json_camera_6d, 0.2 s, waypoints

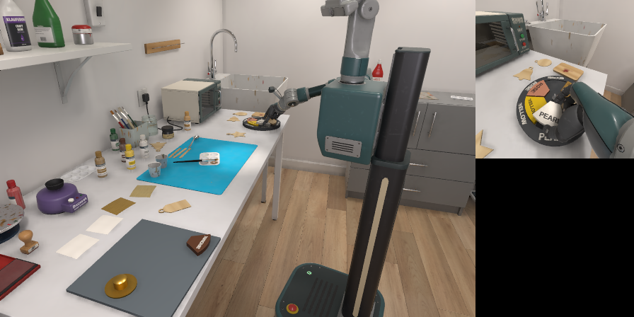R 143 -203 1699, -57 74 36, 4 -41 91, 32, tips 15 14 124, 15 79 125, 6 44 66, -10 40 58, -21 40 53. Base. Camera 554, 1 -91 -41
{"arm": {"position": [0.143, -0.203, 1.699], "rotation": [-0.822, -0.530, -0.207, 0.036, -0.412, 0.910], "gripper": 0.032, "thumb": [0.015, 0.014, 0.124], "index": [0.015, 0.079, 0.125], "middle": [0.006, 0.044, 0.066], "ring": [-0.010, 0.040, 0.058], "little": [-0.021, 0.040, 0.053]}, "base": [0.000, 0.000, 0.000]}

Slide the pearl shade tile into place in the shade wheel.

{"arm": {"position": [0.143, -0.209, 1.695], "rotation": [-0.824, -0.525, -0.211, 0.032, -0.414, 0.910], "gripper": 0.018, "thumb": [0.016, 0.025, 0.123], "index": [0.016, 0.070, 0.124], "middle": [0.006, 0.044, 0.063], "ring": [-0.010, 0.041, 0.058], "little": [-0.021, 0.041, 0.052]}, "base": [0.000, 0.000, 0.000]}
